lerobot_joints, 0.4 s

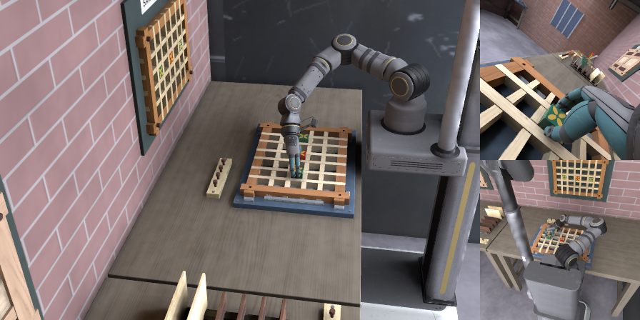R joints 40 77 72 106 -40 39 -51, 398 236 43, -16 12 -98, 0 99 13, 31, tips 13 17 104, 19 60 106, 3 60 105. Torso joints 587. Base. Camera 281 1778 1072, 16 -83 -54, -98 -18 -2
{"j1.pos": 39.6, "j2.pos": 77.4, "j3.pos": 71.8, "j4.pos": 106.3, "j5.pos": -39.8, "j6.pos": 38.8, "j7.pos": -50.8, "grip.pos": 38, "thumb_x.pos": 13.2, "thumb_y.pos": 16.6, "thumb_z.pos": 104.3, "index_x.pos": 18.5, "index_y.pos": 59.9, "index_z.pos": 105.5, "middle_x.pos": 3.5, "middle_y.pos": 60.2, "middle_z.pos": 105.3, "t1.pos": 586.9, "forward.pos": 0.0, "left.pos": 0.0, "turn_left.pos": 0.0}

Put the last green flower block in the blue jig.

{"j1.pos": 39.3, "j2.pos": 77.8, "j3.pos": 71.3, "j4.pos": 106.1, "j5.pos": -40.0, "j6.pos": 38.4, "j7.pos": -51.0, "grip.pos": 36, "thumb_x.pos": 13.2, "thumb_y.pos": 15.6, "thumb_z.pos": 104.3, "index_x.pos": 18.5, "index_y.pos": 60.0, "index_z.pos": 105.5, "middle_x.pos": 3.5, "middle_y.pos": 60.3, "middle_z.pos": 105.3, "t1.pos": 586.5, "forward.pos": -0.1, "left.pos": 0.0, "turn_left.pos": 0.0}
